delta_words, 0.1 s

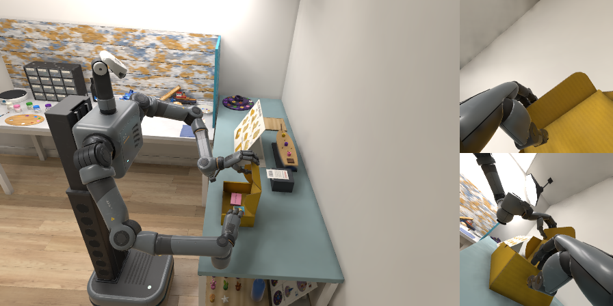R 78 911 831, 25 57 78, 16 -82 55, 21, tips 17 28 124, 25 65 125, 6 66 125, -14 66 121. L 158 742 991, 92 38 -4, -38 92 0, 44, tips 17 -16 123, 26 -77 124, 6 -77 124, -15 -77 121. Base. Camera 1838, 4 56 83, 100 -7 0

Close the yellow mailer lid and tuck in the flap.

R left 1 down 10 near 2 tipnear 1 tipleft 1 close 15t500500500i500497499m500484493r500500500 L left 24 up 14 near 2 tipleft 2 open 1t500500500i500500500m500500501r500500500 B500500500
